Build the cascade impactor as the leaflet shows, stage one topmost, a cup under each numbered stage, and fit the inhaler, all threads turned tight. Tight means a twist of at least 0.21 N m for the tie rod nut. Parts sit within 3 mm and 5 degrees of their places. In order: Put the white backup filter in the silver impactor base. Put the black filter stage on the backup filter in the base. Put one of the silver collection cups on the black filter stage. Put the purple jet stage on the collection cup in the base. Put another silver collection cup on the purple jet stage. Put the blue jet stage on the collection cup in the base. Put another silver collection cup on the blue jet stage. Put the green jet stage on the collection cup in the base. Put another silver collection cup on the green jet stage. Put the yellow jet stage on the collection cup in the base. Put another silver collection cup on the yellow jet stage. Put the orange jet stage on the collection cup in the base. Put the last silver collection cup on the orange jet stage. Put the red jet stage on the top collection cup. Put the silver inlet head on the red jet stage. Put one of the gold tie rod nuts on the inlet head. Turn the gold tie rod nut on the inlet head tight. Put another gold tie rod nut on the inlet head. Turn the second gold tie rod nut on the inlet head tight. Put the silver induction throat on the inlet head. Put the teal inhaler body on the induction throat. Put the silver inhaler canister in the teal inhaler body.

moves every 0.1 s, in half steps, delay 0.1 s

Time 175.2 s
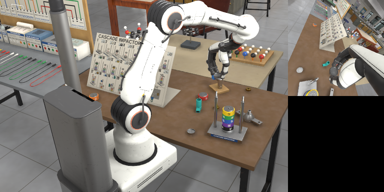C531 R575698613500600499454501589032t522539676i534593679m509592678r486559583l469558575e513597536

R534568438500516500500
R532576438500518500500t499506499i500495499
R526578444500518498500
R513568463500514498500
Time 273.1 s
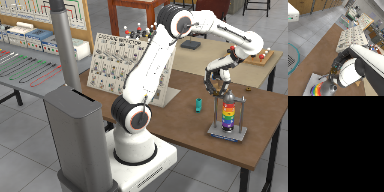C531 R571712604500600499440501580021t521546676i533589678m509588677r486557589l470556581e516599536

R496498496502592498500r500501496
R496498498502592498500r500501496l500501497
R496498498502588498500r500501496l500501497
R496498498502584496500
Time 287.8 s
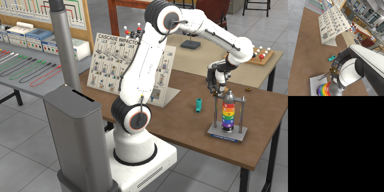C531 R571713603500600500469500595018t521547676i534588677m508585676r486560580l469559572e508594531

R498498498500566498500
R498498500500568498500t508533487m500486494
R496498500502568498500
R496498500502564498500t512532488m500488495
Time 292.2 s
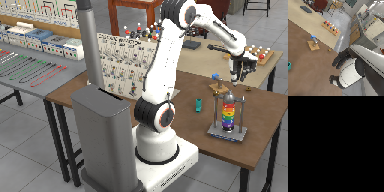C531 R606714630500600500558499581035t521538677i533594678m509594678r486557594l470555585e529594539

B521478499
B510489499
hold
hold
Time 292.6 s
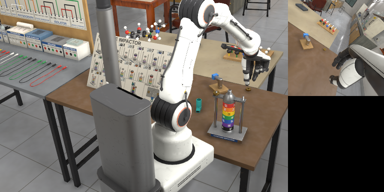C531 R614714630500600500558499581035t521538677i533594678m509594678r486557594l470555585e537594538

hold
hold
hold
hold
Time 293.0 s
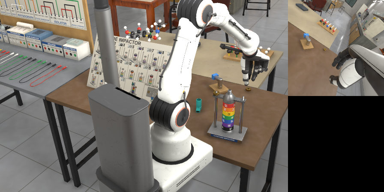C531 R614714630500600500558500581035t521538677i533594678m509594678r486557594l470555585e537594538

hold
R498506498e500508500
R500522498e500524500
R498538498e500538500
R500544498e502544502
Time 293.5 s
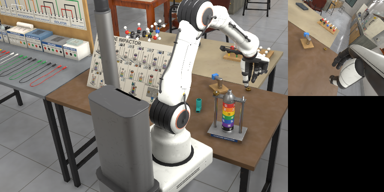C531 R614719630500600500558500581035t521538677i533594678m509594678r486557594l470555585e537599538

R498546498e502544502
R500544498e502542500
R498532498e498538498
R498514498e496524496
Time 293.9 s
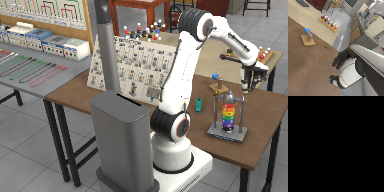C531 R614729630500600500558500581035t521538677i533594678m509594678r486557594l470555585e537608539

hold
R500496498
hold
hold
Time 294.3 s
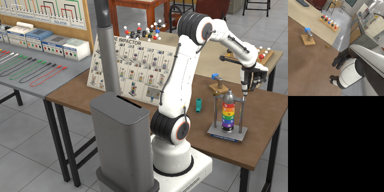C531 R614729630500600500558499581035t521538677i533594678m509594678r486557594l470555585e537609538

R506508524
R516516553500502500500
R521526572500504500500
R525526582500506500500
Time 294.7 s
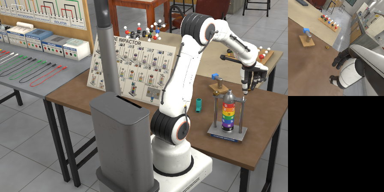C531 R617732640500600500559500580035t521538677i533594678m509594678r486557594l470555585e542613546

R526528590502506498500
R526528590502506498500
R526528588502506498500
R526528588502506498500
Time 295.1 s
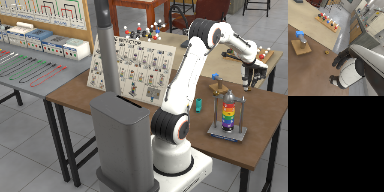C531 R623739660499600499563501578035t521538677i533594678m509595678r486557594l470555585e549625560

R526530586504506498500
R526530590504506498500
R526530586502506496500
R526532586502508496500
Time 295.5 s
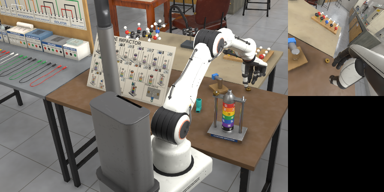C531 R629746679499600499566502575035t521538677i533594678m509595678r486557594l470555585e555642574

R525536580504508496500
R524538568504506496500
R513536541504504498500
R505534516
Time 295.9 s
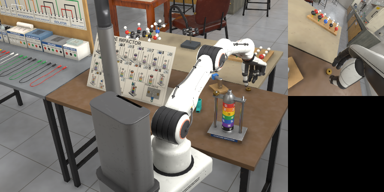C531 R633754693499600499569501572035t521538677i533594678m509595678r486557594l470555585e558663583

R504520504
R502506500502502498500
hold
hold
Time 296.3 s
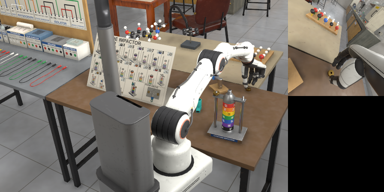C531 R634757694500600500570500571035t521538677i533594678m509595678r486557594l470555585e559665584

R500520496
R500540496t500503500i500497500m500497500
R500542496t500509500i500491500m500491500
R500520498502500498500t501502500i500499500m500499500
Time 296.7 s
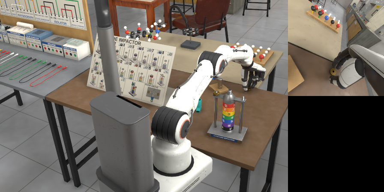C531 R634764694500600500570500571029t521541677i534591678m509591678r486557594l470555585e559668584

R500506496t501506499i500497499m500497499r500501497l500501498
R498504496t501505499i500499499r500500496l501500496
Rt501506499i500496499m500496499r500500496l501501496
Rr500500496l501501496
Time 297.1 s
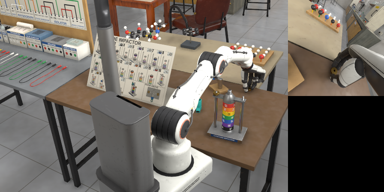C531 R634764694500600501570499571023t521545676i534589678m509589678r486557590l470555582e559668584

Rr500500496l501501496
Rr500501496
Rr500501496l500501497
Rr500501496l500501497
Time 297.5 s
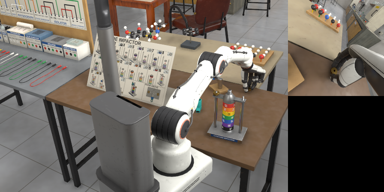C531 R634764694500600501570499571022t521545676i534588678m509589678r486558585l470557577e559668584

Rl500501497
Rr500501497l500501498
R500500498
R498482496t501506499r499502499
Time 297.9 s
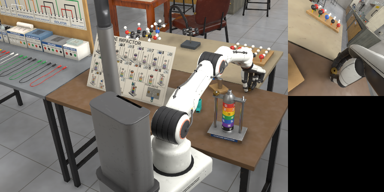C531 R634764694500600501570499571022t521545676i534588678m509589678r486559582l469558574e559668584

R497460490500498500500
R490442469500488500500
R484438445500480500500
R477440424500474500500
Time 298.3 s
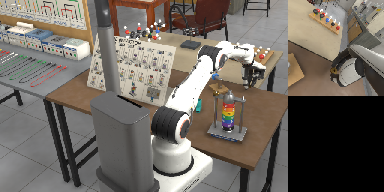C531 R632755688501600501564499577022t522546677i534588678m509589678r485560582l469558574e558654579

R472444414500472502500
R470446408498472502500
R468446408498474504500
R468448408498474504500
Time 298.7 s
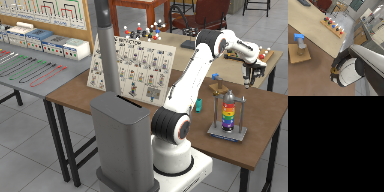C531 R625742667502600501545498589022t522546677i534588678m509589678r485560582l469558574e554633565

R470450408498474504500
R468450408498474504500
R468448408498474504500
R468448406498472504500
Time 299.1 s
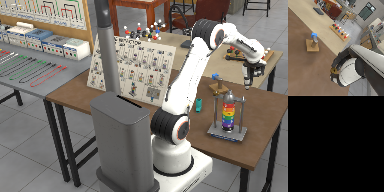C531 R619732650502600501530498595022t522546677i534588678m509589678r485560582l469558574e549619551

R468448406498472504500
R468450408498474506500
R468450410498474506500
R468450408496474504500
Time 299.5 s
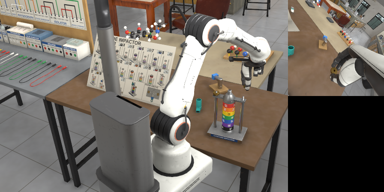C531 R612722630502600502511498599022t522546677i534588678m509589678r485560582l469558574e541610537

R468448408496474504500
R470450412496474504500
R470450410496472504500
R468448408496472504500
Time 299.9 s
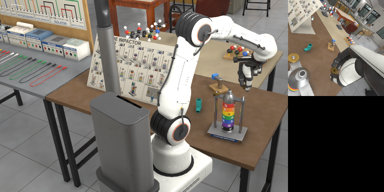C531 R605711610502600501491499600022t522546677i534588678m509589678r485560582l469558574e532605526

R470452410498472504500
R472460416496472504500
R475470426496474504500
R483494451496482504500
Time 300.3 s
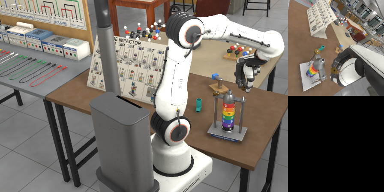C531 R599702592502600502471499596022t522546677i534588678m509589678r485560582l469558574e525602519

R492514475496490504500
R497516492
Rt500504499
R500498498
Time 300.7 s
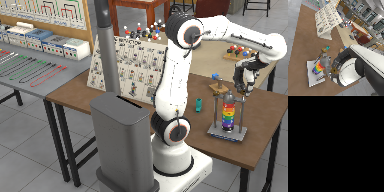C531 R598705589501600500467500594022t522546677i534588678m509589678r485560582l469558574e526603519

Rt500503499r500500501l501500501
R500500498r500500502l501499502
R500506500500500502500
R498514502
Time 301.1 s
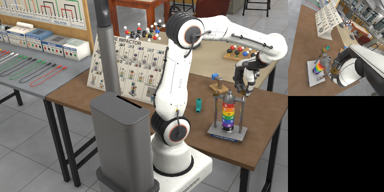C531 R598705589500600500467500594022t522545676i534588678m509589678r486560584l470558576e527603520

R498514500
R498510500
R500510498500500500500
R500514498
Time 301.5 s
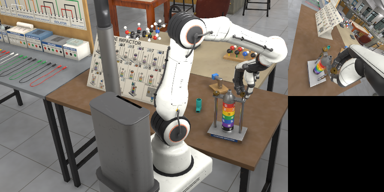C531 R598708589500600500467500594022t522545676i534588678m509589678r486560584l470558576e528603520

R500514498
R498512498
R498506498
Rt500504499r500500501
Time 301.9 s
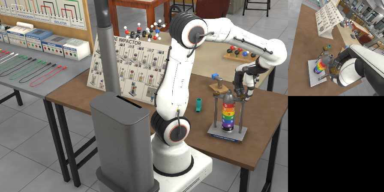C531 R598711589499600500467500594022t522545676i534589678m509589678r486560584l470558576e529603521

Rt500505499m500497499r500499500
Rr500500499
R498500498500504500500t500506499i499496500m500496499l500501499
R498500498500534500500t501509497i499495499m500494498r500501497l500501498
R498500498500568500500t501510497i499494499l500501497
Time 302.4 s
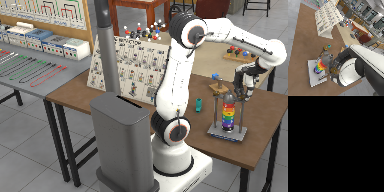C531 R598711589499600499477500597021t521546676i534588678m509589678r486560583l469558575e526603520

R496498498500580498500r500501497
R496498500500574498500l500501498
R498500500500566496500t502510498m500494498r499501498
R498498500500556496500
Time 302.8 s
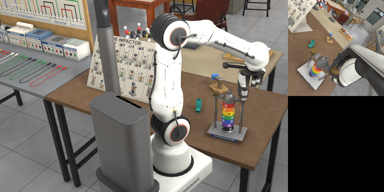C531 R598711589498600500533501594020t520546676i534587678m509588678r486560580l469559573e511601513

R498498498500548498500
R498500498500544498500t503509498m500496499
R498500500498538498500t502507499i499496499
R498500500498534498500t502505499i499497499m500497499
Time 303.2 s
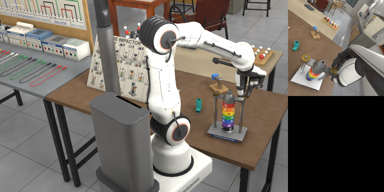C531 R597711589499600500563501578020t521547676i534588678m509588678r485561580l468559572e504602508

R498500500500532498500t502504499m500497499r500500501
R498500498500530498500t502503499i499498499m500498499r500500502l501499502
R498500498498530498500t502502499r500499504l501498503
R498500500498530500500r500499505l501498504
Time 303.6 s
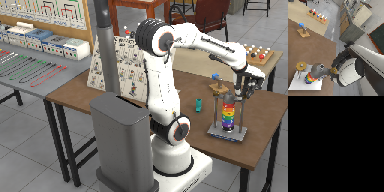C531 R597711589500600501579500561021t522546676i534588678m509589678r485560582l469558574e502602506

R500500500498530500500t501505499i499497499m500497499l501499503
R500500498498534500500t501508498i499495499m500495498r500500501l501500500
R498500498498538500500t501511498i499494499m500494498r500501497l501501498
R498500498498542500500l501501497
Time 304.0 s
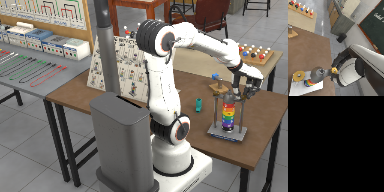C531 R597711589499600501592500538020t522547676i534588678m509589678r486560584l469558576e503602505

R500500500498550500500r500501496l500501497
R500500500500560500500t500507498i499495498m499495498r500501497l500501498
R500500500498568500500t500504499i499496499m500497499
R502500500498580500500t500503499i499497499m500498499r499500500l501500500
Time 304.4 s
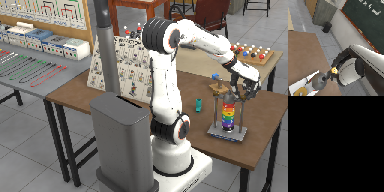C531 R597711590500600501600500495020t522547677i534588678m509588678r486561580l469559573e509601510

R502500500498590500500t500502499i499498499r500499502l501499502
R500500500498602502500t500502499m500499500r500498504l501498504
R500502500498604502500r500498505l501498505
R500502500498608504500t501506499r500499504
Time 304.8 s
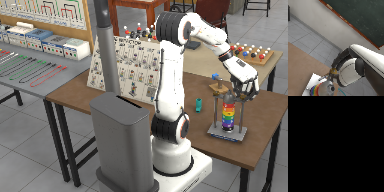C531 R597711590502600502571500429022t521544677i533588678m509587678r486559584l469557576e520603528

R500502500498608504500t502510497i500496499m500498499r500500501l501500500
R502502500498608504500t502512497i499495499m500496498r500501497l500501497
R502504500500598504500t502508498i499496499m500497499l500501498
R502504498500566504500t501502500i500499500m500499500r500499500l500500501
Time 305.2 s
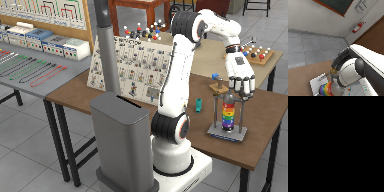C531 R598711590502600500498500400020t520546676i533588678m509587677r486559583l469557576e534611545

R500502498500530504500t500498501i500501500m500501501r500499503
R500502498502510504500t501498500i500502500m500502500
Rt501498500i500503500m500503500
Rt501497500i500503500m500503500
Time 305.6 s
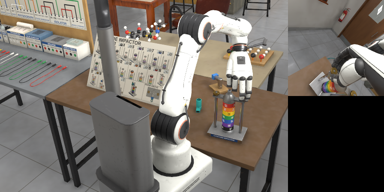C531 R598711590500600499485499401025t521543677i534590678m509589678r486558586l469557578e538612547

Rt500497500m500503500
R498498498500494500500m500503500r500500503l500500502
R498498498500460500500t500499500l501498504
R498498498502422500500l501498504
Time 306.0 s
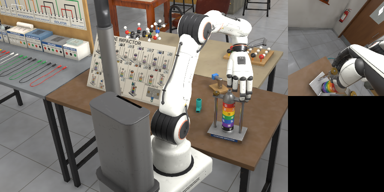C531 R598712590500600499498499400031t521540677i534592678m509592678r486558588l469556580e535611546

R496496498502408500500r500500503l501499504
R496496496500406498500r500500503
R496496498500406498500r500500503l501500502
R498496498502406498500r500499502
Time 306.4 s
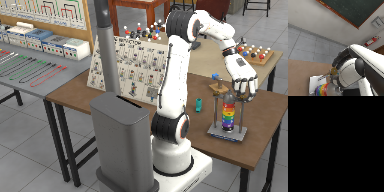C531 R597711590500600500570500429031t521540677i534592678m509593678r486558592l470555584e523604533

R498496496502404498500r500499502l500500501
R496498496502404498500t500504500i500497500m500497500
R496498496502404500500t500506500i500495500m500495500
R498496496502412500500
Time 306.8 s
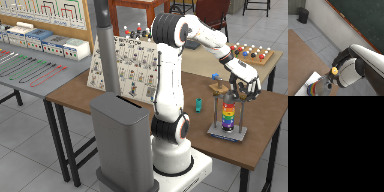C531 R597712590499600499599501484026t521543677i534590678m509590678r486557594l469555585e512601514

R500496496504438498500t501503499i500499500m500500499
R500496498504476496500t501505498i499497499m500499499r500500497l501501497
R500496500502528498500t501509497i499496498m500498498r500500496l501501496
R500498500500572500500t500506498i499497498m500498499r500500496
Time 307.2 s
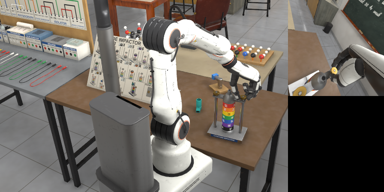C531 R597711589500600500600500502021t521546676i534589678m509589677r486557591l470556582e508601509

R500500500500590500500r500500496l501501496
R502500500500594500500t501506499i499496499r500500496
R502500500498596500500t501508498m500498499r500500496l501501497
R502500500496596502500i499495499r500501496l500501497
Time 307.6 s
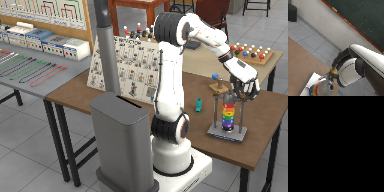C531 R597711590501600501578500437021t520546676i533589678m509588676r486557587l470557578e519602526

R502500500498596502500t502510498m499498500r500501496l500501497
R502500500498596502500r500501496l500501497
R502500498498596502500r499501496l500501497
R502500498500590502500t502508498r499501498
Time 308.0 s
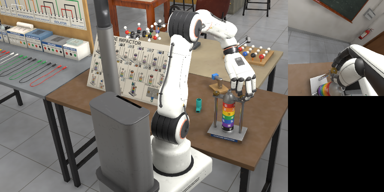C531 R597711590502600500516500401020t520546676i533589678m508587677r486558582l470558574e531609543

R502500496500562502500t501503499i500498500m500499500r500500501l500500501
R500500496500528502500t500499500i500501500m500501500
R498500496502476502500t501499500m500502500
R498500496502430502500t501498500i500502500m500503500r500500501
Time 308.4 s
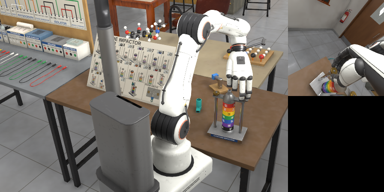C531 R598712590501600500504500400024t520544676i533590678m508589677r486558583l469558575e535611546

R498498498500408502500t500498500i500503500m500503500
R498496498500406500500i500501500
R498498496500404498500m501500500
R498496496502406498500t500499500m500499500r500500501l501499501
